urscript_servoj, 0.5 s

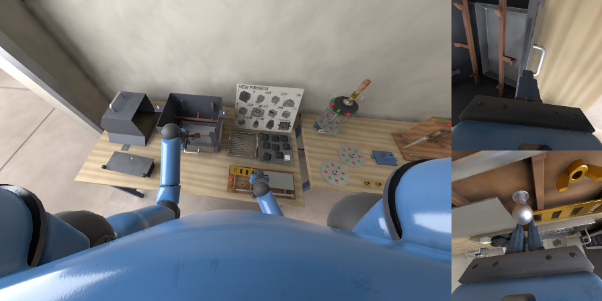R joints -12 -26 103 -24 -43 38, 395 -213 44, 63 -15 -76, 23 97 0, 12. L joints -2 8 104 3 -91 83, 552 185 180, 35 -6 -93, -92 17 -35, 0. Torso joints 718. Base. Camera 95 -4 905, 48 -3 -88, -6 -100 0
servoj([-0.2030, -0.4481, 1.8034, -0.4155, -0.7439, 0.6559]) # right
rq_move(223) # right
servoj([-0.0416, 0.1354, 1.8092, 0.0476, -1.5849, 1.4438]) # left
rq_move(255) # left
set_torso([0.718])
set_base([0.000, 0.000, 0.0000])

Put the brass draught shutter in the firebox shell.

servoj([-0.2033, -0.4657, 1.9686, -0.3225, -0.9023, 0.6313]) # right
rq_move(255) # right
set_base([0.000, 0.000, 0.0001])
